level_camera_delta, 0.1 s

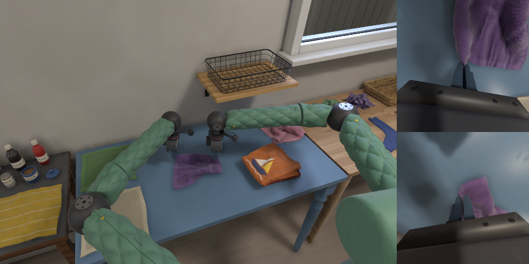R 72 874 877, 0 100 0, -5 0 -100, 6. L -126 881 890, 0 100 0, -6 0 -100, 4. Base. Camera 1714, -1 64 77, 100 1 0

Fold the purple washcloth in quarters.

R481474493500492500501 L484477477500493500498 B500500500
